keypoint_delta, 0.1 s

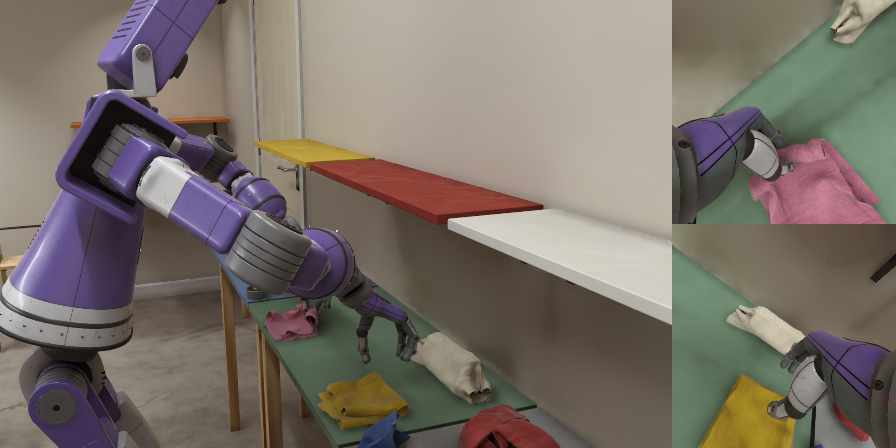R 82 516 1170, 0 100 0, 95 0 32, 55, tips 15 12 124, 21 81 126, 4 82 125, -13 82 121. L -69 577 1546, -21 98 -6, -93 -22 -29, 1, tips 14 -37 124, 21 -52 125, 4 -53 126, -13 -48 122. Base. Camera 605, 0 22 98, 100 2 0

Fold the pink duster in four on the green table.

R500500500496500499505500501t500500500i500500500m500500500r500500501 L516501505509504503501501500t502488496i499507497m500504498r500499500 B500500500
